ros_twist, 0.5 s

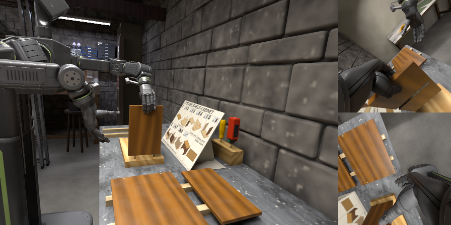R 379 -383 230, 77 48 -42, -36 -22 -91, 81, tips 13 -10 103, 18 89 104, 3 90 105, -11 90 102, -24 88 86. L 507 -208 258, 5 -7 -100, -8 99 -7, 11, tips 13 -29 104, 18 -52 105, 3 -52 106, -10 -53 102, -24 -74 92. Base. Camera 424 -1026 406, 23 96 -19, 97 -22 5

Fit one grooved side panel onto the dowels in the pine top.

right_twist: {linear: {x: 0.000, y: 0.000, z: 0.000}, angular: {x: 0.00, y: 0.00, z: 0.00}}
right_gripper: {position: 0.081}
right_thumb: {thumb_x: 0.000, thumb_y: 0.000, thumb_z: 0.000}
right_index: {index_x: 0.000, index_y: 0.000, index_z: 0.000}
right_middle: {middle_x: 0.000, middle_y: 0.000, middle_z: 0.000}
right_ring: {ring_x: 0.000, ring_y: 0.000, ring_z: 0.000}
right_little: {little_x: 0.000, little_y: 0.000, little_z: 0.000}
left_twist: {linear: {x: 0.002, y: 0.001, z: -0.002}, angular: {x: 0.00, y: 0.00, z: 0.00}}
left_gripper: {position: 0.000}
left_thumb: {thumb_x: 0.000, thumb_y: 0.000, thumb_z: 0.000}
left_index: {index_x: 0.000, index_y: 0.000, index_z: 0.000}
left_middle: {middle_x: 0.000, middle_y: 0.000, middle_z: 0.000}
left_ring: {ring_x: 0.000, ring_y: 0.000, ring_z: 0.000}
left_little: {little_x: 0.000, little_y: 0.000, little_z: 0.000}
cmd_vel: {linear: {x: 0.000, y: 0.000}, angular: {z: 0.000}}
